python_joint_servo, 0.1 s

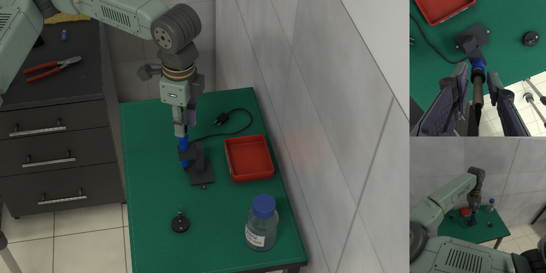R joints -76 99 78 119 77 96 158, 624 114 172, 0 0 -100, -37 -93 0, 26. Torso joints 509. Camera 619 -687 1020, 4 67 -74, 100 -8 -2
arm.servo_j([-1.334, 1.720, 1.365, 2.070, 1.339, 1.678, 2.756])
arm.gripper.move(0.026)
torso.move(0.509)

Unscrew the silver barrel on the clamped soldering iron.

arm.gripper.move(0.009)
